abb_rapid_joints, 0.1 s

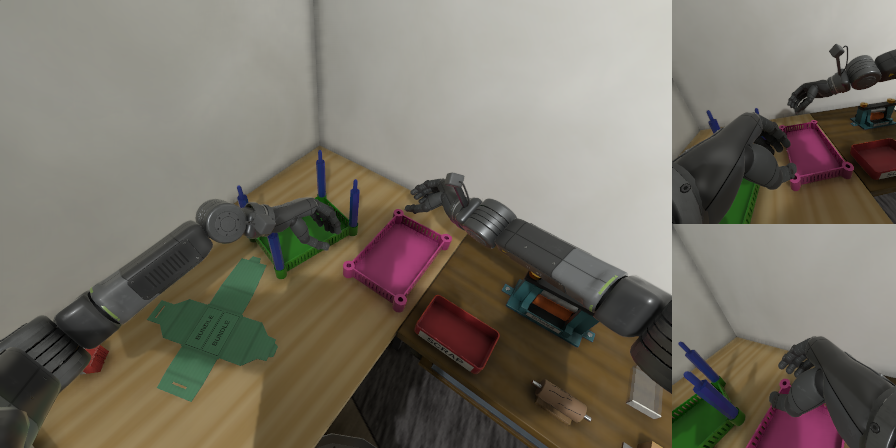R joints 57 31 -76 69 -149 18 -81, 659 -98 147, 28 72 -64, 95 -31 7, 37, tips 15 20 124, 21 72 126, 4 73 125, -13 73 121, -28 75 109. L joints 30 39 -40 98 76 -39 7, 493 85 176, -1 -63 -78, -88 38 -29, 25, tips 15 -28 124, 21 -68 125, 4 -68 125, -12 -69 122, -27 -71 110. Torso joints 379. Base. Head 8 48. Camera 71 11 694, 66 9 -75, 14 -99 0
T_ROB_R: MoveAbsJ [57.3,31.1,-75.9,68.8,-149.2,18.0,-81.5], vmax, fine, tool0;
T_ROB_R: g_MoveTo 37.2;
T_ROB_R: Set_thumb [15.1,20.5,124.5];
T_ROB_R: Set_index [20.9,72.3,125.7];
T_ROB_R: Set_middle [3.6,73.0,125.0];
T_ROB_R: Set_ring [-12.8,73.3,121.3];
T_ROB_R: Set_little [-28.0,75.2,108.8];
T_ROB_L: MoveAbsJ [30.0,39.0,-39.6,97.7,76.3,-38.7,6.7], vmax, fine, tool0;
T_ROB_L: g_MoveTo 25.3;
T_ROB_L: Set_thumb [14.8,-27.6,124.2];
T_ROB_L: Set_index [21.1,-67.6,125.5];
T_ROB_L: Set_middle [4.0,-68.2,125.3];
T_ROB_L: Set_ring [-12.4,-69.1,121.8];
T_ROB_L: Set_little [-27.1,-70.8,109.5];
Set_torso [379.0];
Set_base [0.0,0.0,0.0];
Set_head [8.0,48.0];

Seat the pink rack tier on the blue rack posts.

T_ROB_R: g_MoveTo 37.6;
T_ROB_R: Set_thumb [15.5,20.5,124.4];
T_ROB_R: Set_index [21.3,72.8,125.7];
T_ROB_R: Set_middle [3.6,73.2,125.5];
T_ROB_R: Set_little [-27.9,75.2,108.8];
T_ROB_L: MoveAbsJ [27.6,33.3,-43.0,95.6,68.6,-32.0,2.8], vmax, fine, tool0;
T_ROB_L: g_MoveTo 27.6;
T_ROB_L: Set_thumb [14.6,-24.9,125.0];
T_ROB_L: Set_index [21.0,-67.8,125.7];
T_ROB_L: Set_middle [4.1,-68.4,125.6];
T_ROB_L: Set_ring [-12.5,-69.0,121.8];
T_ROB_L: Set_little [-27.0,-70.7,109.5];
Set_base [-0.1,0.0,0.0];
